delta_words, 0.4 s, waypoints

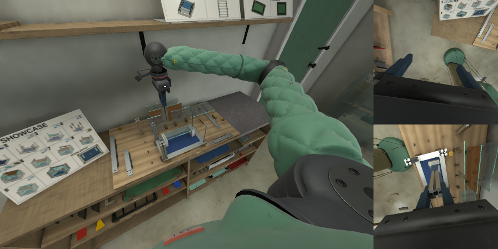R -116 343 522, -1 100 0, -46 -1 89, 26. L -731 100 34, 0 100 0, 89 0 45, 110. Base. Head -27 43. Camera 1535, 0 69 72, 100 0 0

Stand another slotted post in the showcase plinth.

R right 110 up 5 near 3 tipaway 0 close 26 L left 1 tipaway 0 B500500500 E501500
